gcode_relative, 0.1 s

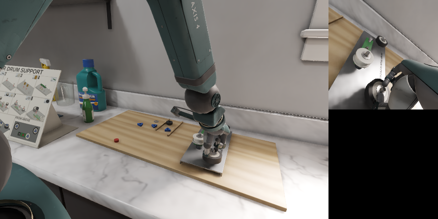R 550 -87 55, 0 0 -100, 98 -20 0, 9, tips 18 29 107, 18 63 108, 6 44 63. Base. Camera 83 -232 362, 76 55 -34, 59 -80 3

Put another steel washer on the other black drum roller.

G91 G1 X0.0 Y0.0 Z0.0 A0.0 B0.0 C0.0 S0.0
M100 (thumb) -0.4 -2.0 1.2
M100 (index) -0.8 2.3 1.3
